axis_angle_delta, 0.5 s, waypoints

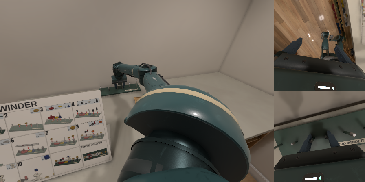R 501 -693 30, 20 -24 -95, -77 -64 0, 50. L 308 293 338, 0 0 -100, 0 -100 0, 110. Base. Head -66 34. Camera 68 -82 493, 34 -75 -56, -91 -41 0

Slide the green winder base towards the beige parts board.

right position: -2.4 2.7 0.3; rotation: 0.93 -0.34 0.16 1.0; gripper: 3.7
left position: -0.2 0.1 0.0; rotation: -0.60 -0.80 0.00 0.1
base: 0.0 0.0 0.0
